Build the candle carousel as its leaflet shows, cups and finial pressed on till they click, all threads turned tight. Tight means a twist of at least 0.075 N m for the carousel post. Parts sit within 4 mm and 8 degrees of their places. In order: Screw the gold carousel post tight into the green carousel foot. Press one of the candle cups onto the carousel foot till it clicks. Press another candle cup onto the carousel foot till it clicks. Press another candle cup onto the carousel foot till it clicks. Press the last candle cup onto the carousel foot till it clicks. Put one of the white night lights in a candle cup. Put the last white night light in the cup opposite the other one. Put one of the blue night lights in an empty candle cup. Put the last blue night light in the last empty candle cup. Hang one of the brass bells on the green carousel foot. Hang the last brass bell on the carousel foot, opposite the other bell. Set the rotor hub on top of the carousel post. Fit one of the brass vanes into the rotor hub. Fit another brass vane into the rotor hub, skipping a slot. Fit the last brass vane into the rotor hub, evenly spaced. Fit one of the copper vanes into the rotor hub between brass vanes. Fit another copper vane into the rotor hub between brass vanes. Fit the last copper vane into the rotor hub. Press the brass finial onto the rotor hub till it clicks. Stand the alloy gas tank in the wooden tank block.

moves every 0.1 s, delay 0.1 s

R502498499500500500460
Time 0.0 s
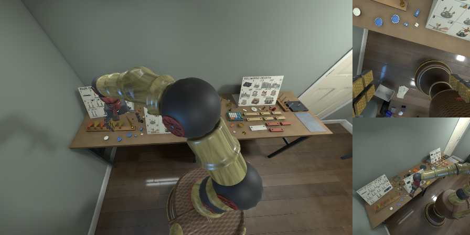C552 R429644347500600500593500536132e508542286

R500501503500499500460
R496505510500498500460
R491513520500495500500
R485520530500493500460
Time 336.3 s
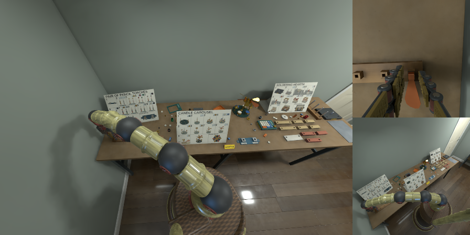C552 R370722370500600499400500496028e452611318

hold
hold
hold
hold
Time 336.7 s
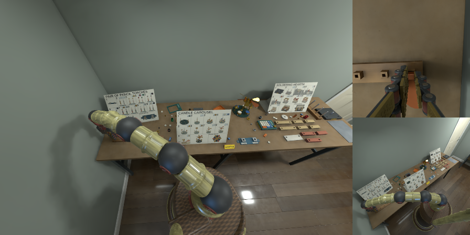C552 R370722370500600499400500496011e452611318

R501497498501500500497
R501496498502500500497
R501493498503501500497
R501490499502501500497
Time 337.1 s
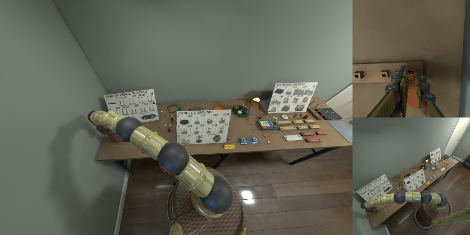C552 R370721370501600501400501496011e452610317

R501487499501500500504
R502487499
R502488499500500500500
R502492499
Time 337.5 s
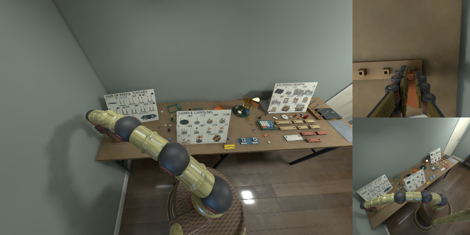C552 R370717370501600503400501497011e452607316

hold
hold
hold
R501491499
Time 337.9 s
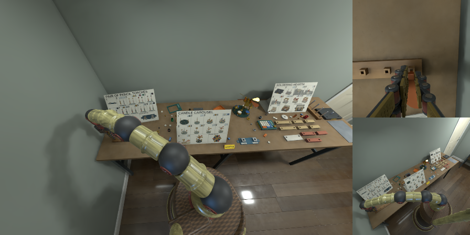C552 R370716370501600502400501497011e452606316

R502484499
R502474499
R502468499
R501466500
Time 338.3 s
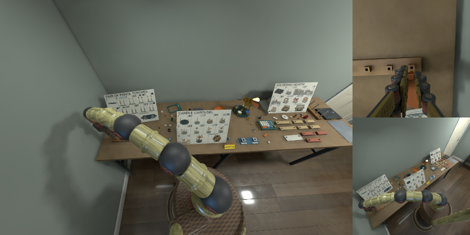C552 R370710369501600503400501497011e453603315

R501472499
R502484499499500500500
R501492499498500501500
R501497500498500501500
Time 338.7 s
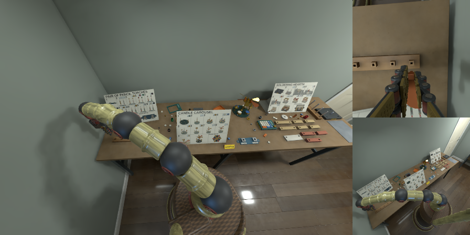C552 R370701370501600502400501497011e455598315

R502498500
hold
hold
hold
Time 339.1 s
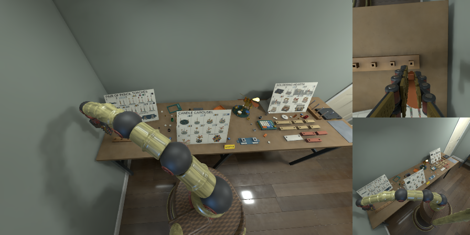C552 R370701370500600500400500497011e455598315

B499496500
B497488500
B495478500
B493469501
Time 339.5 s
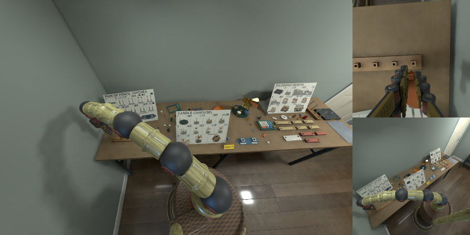C552 R371701370501600500400501497011e456598315

B492460501
B490453500
B489446500
B487440501
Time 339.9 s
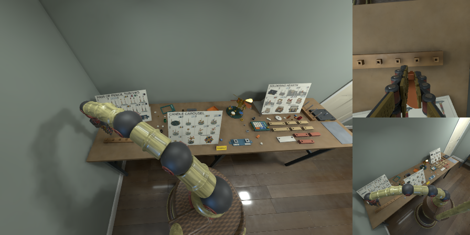C552 R371700370500600500400500497011e453597315

B486435501
B486432500
B485430500
B485429501
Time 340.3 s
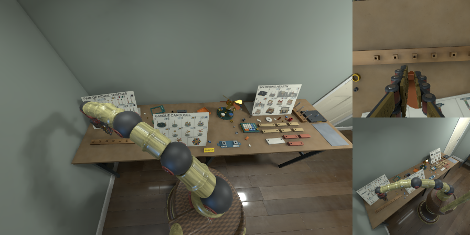C552 R370700370500600500400500497011e452598315

B485429501
B485431501
R501498499 B486434500
B487439500
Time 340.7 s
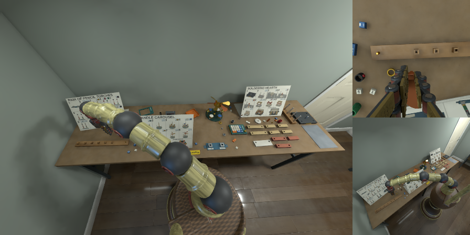C552 R370701369500600500400500497011e451598315

B488444501
B489450501
B491457500
B493466500
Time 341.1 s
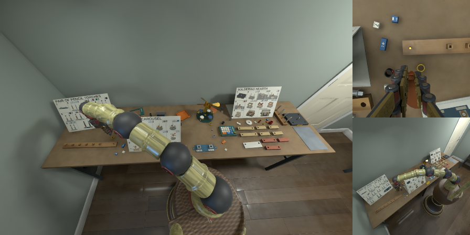C552 R369701369500600500400500497011e451599315

B495475500
B496484500
hold
hold
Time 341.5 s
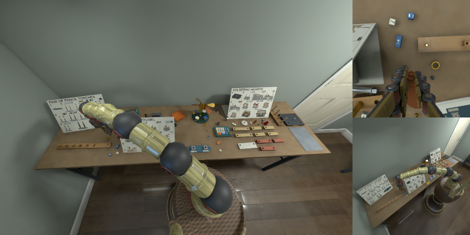C552 R369701369500600500400500497011e453599315

hold
hold
hold
hold
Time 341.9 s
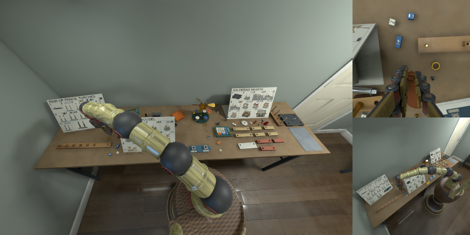C552 R370701370500600500400500497011e455598315

hold
hold
hold
R502489499
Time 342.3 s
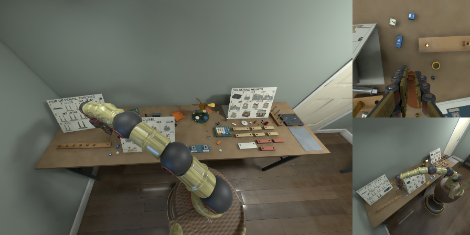C552 R370701370500600500400500497011e455598315

R503478499
R502460499
R502449499
R501439499
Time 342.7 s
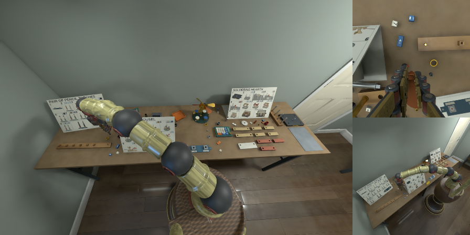C552 R370690369500600501400500497011e457594314

R502436499
R502433499
R505434501
R519444506500501500500
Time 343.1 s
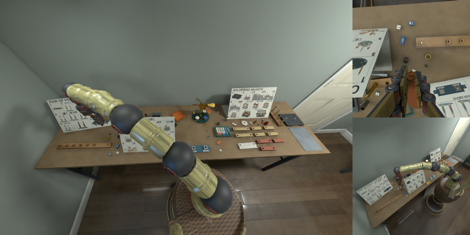C552 R370664369500600501400500497011e459585313

R536456512500503500500
R552475517499504500500
R561491520499505499500
R563503521500505499500
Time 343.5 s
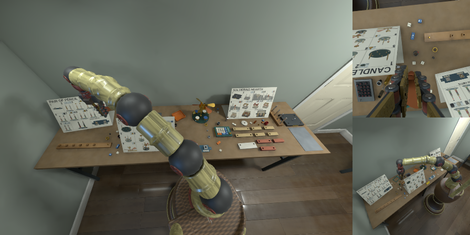C552 R386649375499600500400499501011e469572312

R562503521500505499500
R561503520500505499500
R562503521500505499500
R563503521500505500500
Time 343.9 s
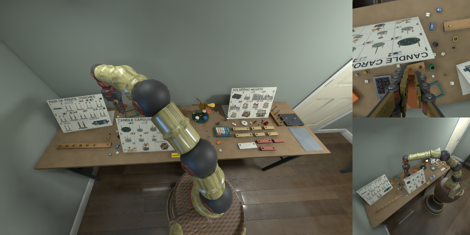C552 R411652384499600500400499509011e484561313

R563502521500504500500
R563502521500504499500
R562503521500505499500
R562503522501505499500
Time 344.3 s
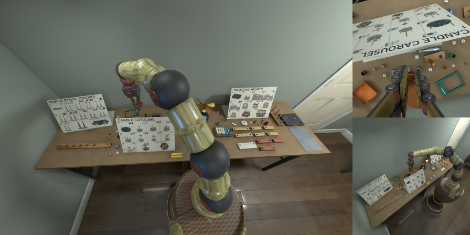C552 R436654393499600500401499515011e497554314

R562503522501505499500
R562502521500505499500
R562503521500505499500
R562503521500505499500
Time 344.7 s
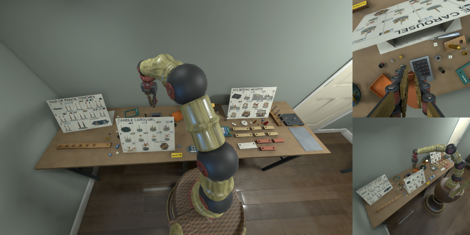C552 R461656402499600500403499523011e509551315

R563503521500505499500
R562503522500505500500
R562503522501505500500
R562503521501505499500
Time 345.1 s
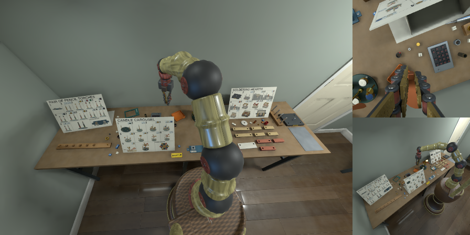C552 R487658412499600499404499530011e518550318

R563503521501505499500
R562503521500504499500
R562504522500504499500
R562504522500505499500
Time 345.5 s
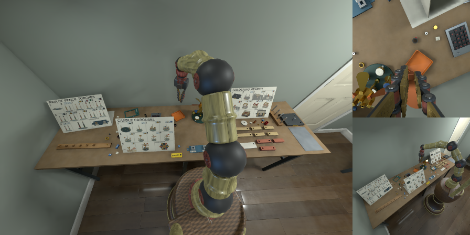C552 R512660421499600500407499536011e528552323

R562503521501505499500
R561503521501505499500
R561503521501505499500
R560504521500505499500
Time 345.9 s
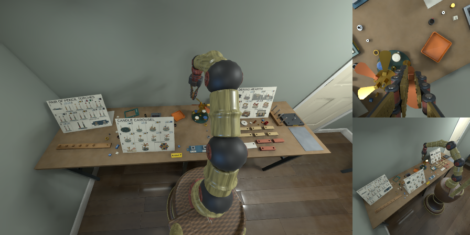C552 R538662430499600500409500543011e538556330

R558506520500505499500
R549514517501505500500
R537522512501505500500
R521525506501503499500
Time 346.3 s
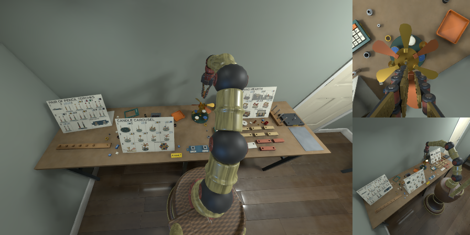C552 R561667438499600499413499549011e548563338

R509522502501502499500
R501516499501502499500
R499511498
R499506499
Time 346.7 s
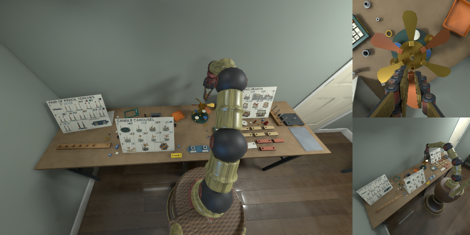C552 R565676439499600500415500552011e551568342

R500503499
R500500499
hold
hold
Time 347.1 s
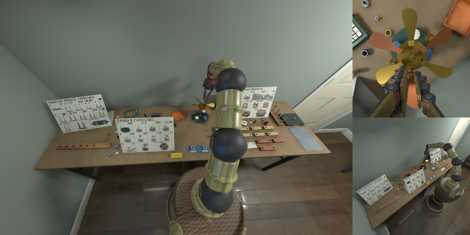C552 R565678439499600500415500552011e551569342

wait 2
R499498499
R498499499
R497499498
R498498498
hold
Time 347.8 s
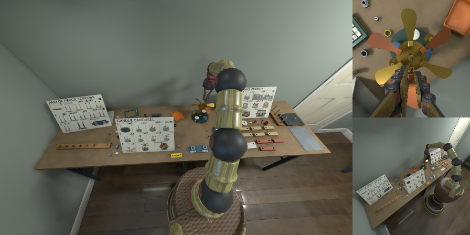C552 R565678439500600500415500552011e551569342

hold
R499502499500501499500
R499507499501501498500
R498509499
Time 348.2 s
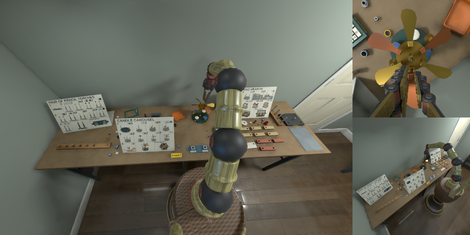C552 R565679440500600500415500553011e550570343

R498507499501500499500
R499504499501500499500
R500502499
R500500499
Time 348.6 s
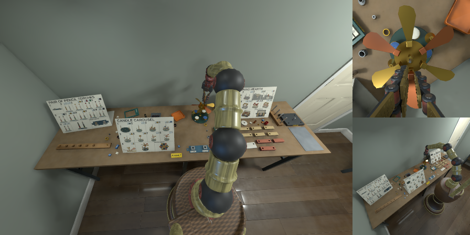C552 R564683440502600501415501553011e550571343

hold
hold
hold
R499498498500500499500
R499498499499499499500
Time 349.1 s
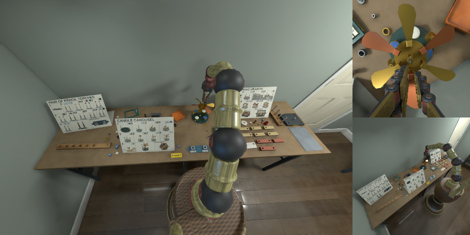C552 R564683440502600501415501553011e550571343

R499500499499499499500
R499502499
R499503498
R499503498
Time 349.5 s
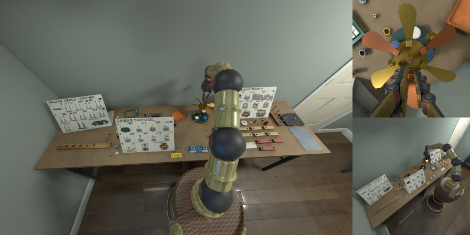C552 R564684440503600500415503552011e549572344

R499503498
R499504498
R499503499
R499503499
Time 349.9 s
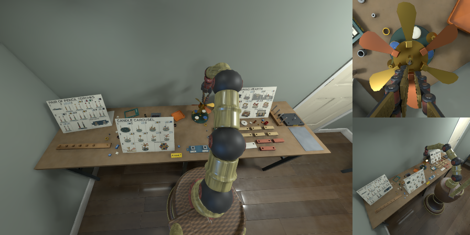C552 R564686440503600500415503552011e549572345

R499503498
R500503498
R499498498
R500498498
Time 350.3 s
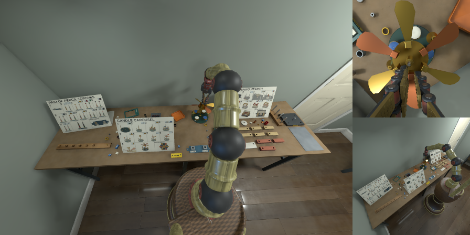C552 R564688440503600501415502552011e549573345

hold
hold
hold
hold
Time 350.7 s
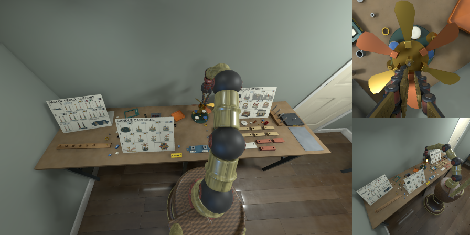C552 R564687440503600500415502552011e550573345

hold
R499498499500499500500
R499498499500498500510
R499498499500499499504
hold
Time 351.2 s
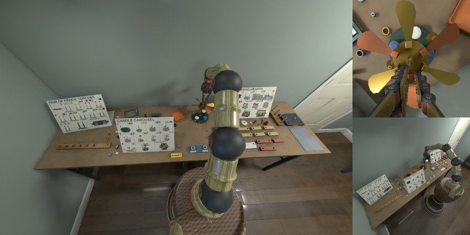C552 R564687440503600500414502551011e550573345

R499498498500500500500
R500497498
R500489498
R501480499500501500527
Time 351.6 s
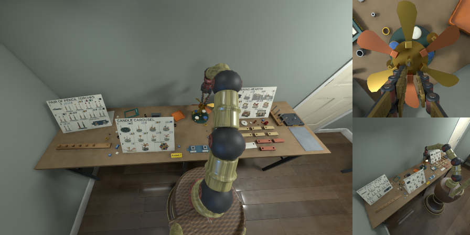C552 R564687440503600500414503551017e550573345

R504475502501509500500
R509479506501519500500
R514488509500528500500
R517497512500534500500
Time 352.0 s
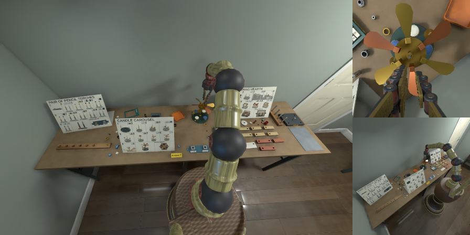C552 R566679442503600501421502562015e550571344

R518502513500537500500
R519502512501537500500
R519500512501537500500
R518500511501537500500
